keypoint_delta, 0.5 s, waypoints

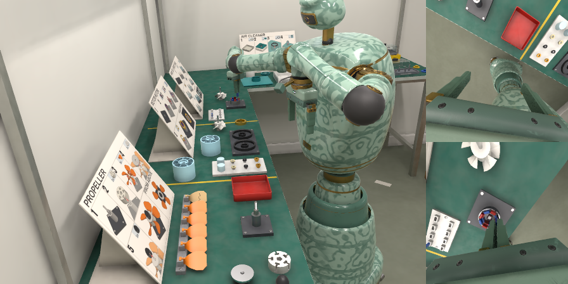R 94 632 2036, 0 100 0, 73 1 68, 4. L 245 455 1078, 0 100 0, -27 0 96, 110. Base. Camera 716, -3 42 91, 100 7 0

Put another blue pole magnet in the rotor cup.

R499510499504501504497500498 L500500500 B500500500
